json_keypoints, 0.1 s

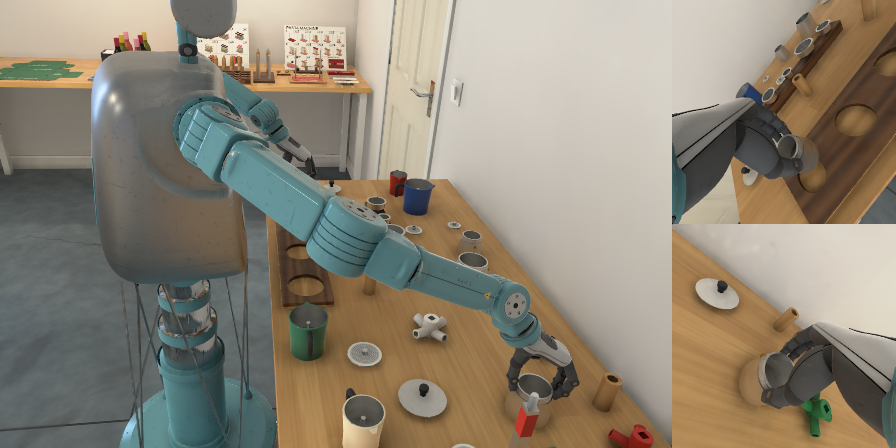R 528 -618 864, 0 0 -100, 89 -45 0, 56, tips 15 9 124, 21 81 125, 4 80 125. L 385 264 908, 0 0 -100, -87 49 0, 36, tips 15 -19 124, 22 -70 125, 4 -70 126. Base. Camera -91 -1068 1532, 37 80 -48, 92 -39 5
{"right": {"points": [527.8, -617.2, 984.2, 493.6, -600.2, 864.2, 561.6, -634.8, 864.1], "thumb": [15.1, 9.3, 124.4], "index": [21.1, 80.6, 125.3], "middle": [4.3, 80.3, 125.0]}, "left": {"points": [385.2, 264.3, 1028.2, 361.0, 277.8, 908.2, 409.5, 250.7, 908.2], "thumb": [15.3, -19.3, 124.3], "index": [21.6, -69.6, 125.3], "middle": [4.2, -70.0, 125.5]}, "base": [0.0, 0.0, 0.000]}

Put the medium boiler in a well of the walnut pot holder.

{"right": {"points": [528.0, -617.4, 984.5, 500.5, -604.0, 864.5, 555.1, -631.7, 864.5], "thumb": [16.2, 19.7, 123.6], "index": [21.1, 71.6, 124.3], "middle": [4.3, 75.5, 124.3]}, "left": {"points": [382.6, 287.5, 1001.2, 364.8, 296.8, 881.2, 400.6, 278.0, 881.2], "thumb": [15.8, -30.1, 122.6], "index": [21.2, -62.5, 123.6], "middle": [4.3, -65.7, 124.4]}}
